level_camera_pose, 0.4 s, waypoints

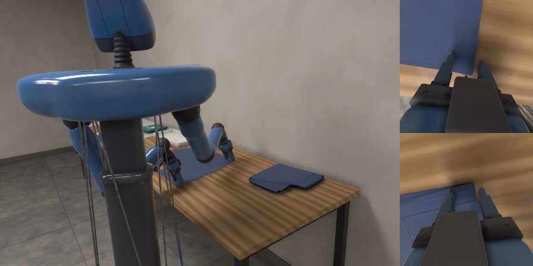R 160 604 1705, 32 93 19, 51 0 -86, 54. L -146 604 1389, 27 95 16, 51 0 -86, 54. Base. Camera 628, -1 24 97, 100 5 0
R540651676532593519551500414054 L464651597527595516551500414054 B500500500

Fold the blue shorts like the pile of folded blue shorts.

R540653676532593519551500414054 L464653597527595516551500414054
